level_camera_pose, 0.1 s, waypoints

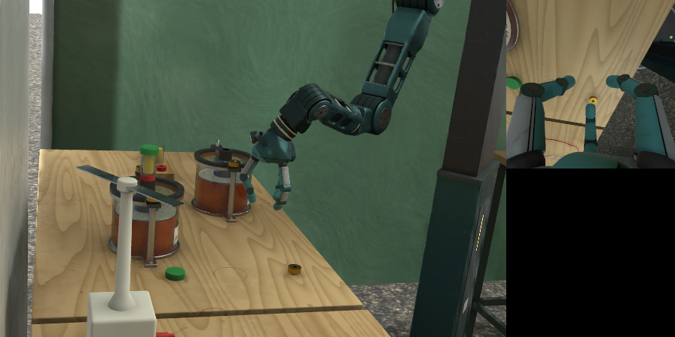R 86 524 1553, 0 100 1, 100 0 0, 56, tips 0 -36 153, 32 18 153, -31 18 153. Base. Camera 660, 3 28 96, 100 -9 0
R522631638500600501600500500056t500500500i500500500m500500500 B500500500

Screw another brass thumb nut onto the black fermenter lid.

R534641618500600500590500544056t500499500i500499500m500500499
